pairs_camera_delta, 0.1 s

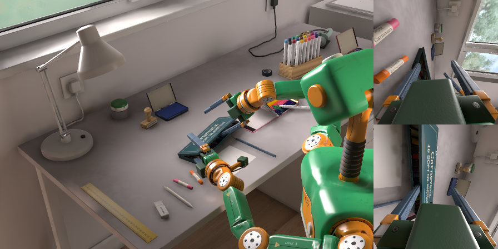R 95 -8 1503, -59 38 72, -58 -81 -5, 80. L 24 73 1392, -39 -36 85, -23 -85 -47, 79. Camera 858, -5 -85 -52

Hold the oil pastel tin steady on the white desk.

R: position x=+0 y=+0 z=+0 | L: position x=+0 y=+3 z=+1 rotation rx=-0.6 ry=+0.3 rz=-0.3 grip=+1
